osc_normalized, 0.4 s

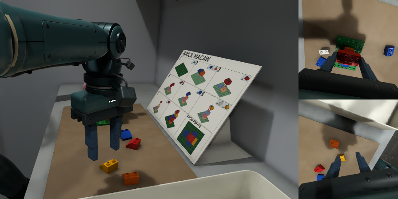R 386 -268 98, 0 -1 -100, -85 -52 0, 44. L 433 70 76, 1 0 -100, 0 -100 0, 63. Base. Camera 349 -644 327, 30 90 -31, 95 -30 6

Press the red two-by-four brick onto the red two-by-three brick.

[0.000, 0.000, 0.000, 0.000, 0.000, 0.000, 0.21, 0.000, 0.000, 0.006, 0.000, 0.000, 0.000, -0.37, 0.000, 0.000, 0.000]
